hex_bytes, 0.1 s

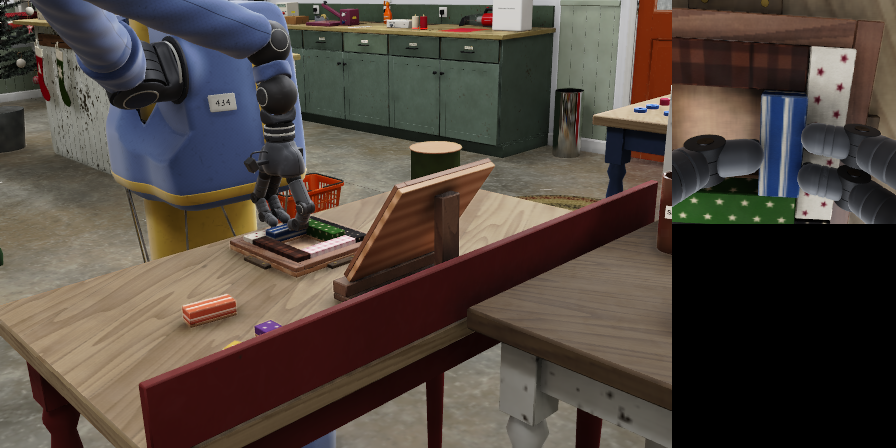R -120 484 1444, 0 100 0, -65 0 76, 24, tips 0 -25 159, 15 21 160, -15 21 160. Base. Camera 524, -1 32 95, 100 4 0

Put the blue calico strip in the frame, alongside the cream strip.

8037FD80F800800800F0E800800800800800800800800800800800800
